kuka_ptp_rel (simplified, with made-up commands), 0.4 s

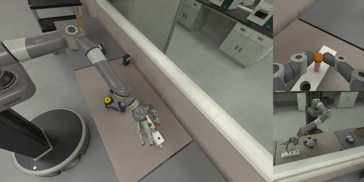R joints 1 84 -69 92 -39 -24 -144, 543 -637 119, 25 -80 -54, -95 -30 0, 13, tips 0 -19 175, 30 107 171, 0 17 177, -30 115 165. Torso joints 676. Camera 226 -703 788, 48 38 -79, 72 -69 11

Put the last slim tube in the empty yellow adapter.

PTP_REL {A1 -6.96, A2 -6.09, A3 -2.88, A4 12.32, A5 0.74, A6 -2.94, A7 -2.61}
GRIP(0.0)
SET_index({index_x 0.0, index_y -0.4, index_z 1.2})
SET_ring({ring_x 0.0, ring_y -9.2, ring_z 5.8})
